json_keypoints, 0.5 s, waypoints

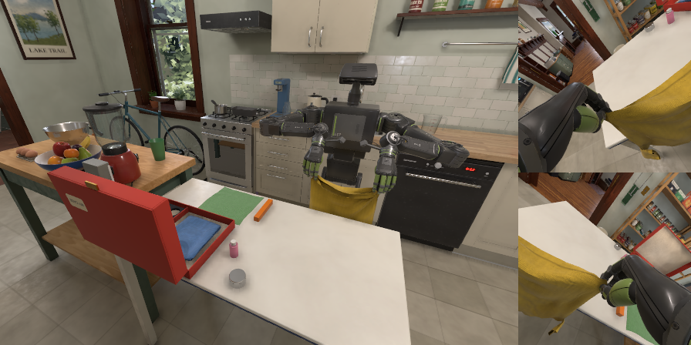R 480 -84 973, 17 1 -98, 98 1 17, 0, tips 16 50 120, 23 59 126, 5 37 120, -13 47 121, -28 49 109. L 486 177 973, 18 -1 -98, -98 1 -18, 0, tips 11 -57 116, 22 -54 124, 2 -62 126, -13 -53 122, -28 -55 109. Base. Camera 1452 71 1469, -81 -37 -45, -41 91 1
{"right": {"points": [459.2, -85.2, 1091.5, 470.1, -84.6, 971.5, 489.8, -84.4, 975.0], "thumb": [15.8, 49.8, 120.1], "index": [22.7, 59.1, 126.1], "middle": [5.0, 37.4, 119.8], "ring": [-12.9, 47.0, 121.5], "little": [-28.1, 49.0, 109.1]}, "left": {"points": [465.1, 177.5, 1091.6, 476.3, 176.8, 971.7, 496.0, 176.7, 975.2], "thumb": [11.4, -57.2, 116.5], "index": [21.9, -54.2, 124.4], "middle": [2.4, -62.4, 126.1], "ring": [-12.5, -52.8, 121.8], "little": [-27.9, -54.6, 109.1]}, "base": [0.0, 0.0, 0.000]}

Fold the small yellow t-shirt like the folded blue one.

{"right": {"points": [516.2, -85.7, 1038.9, 509.5, -84.5, 918.6, 529.5, -84.3, 919.2], "thumb": [21.0, 78.0, 100.4], "index": [19.1, 31.6, 113.1], "middle": [5.1, 35.6, 118.7], "little": [-28.0, 49.0, 109.1]}, "left": {"points": [520.1, 177.2, 1038.2, 514.6, 176.8, 917.9, 534.6, 176.6, 918.6], "thumb": [20.4, -78.8, 101.5], "index": [19.6, -33.6, 114.1], "middle": [4.7, -47.2, 119.7], "ring": [-12.5, -52.7, 121.8], "little": [-27.8, -54.6, 109.1]}, "base": [0.2, 0.0, 0.000]}
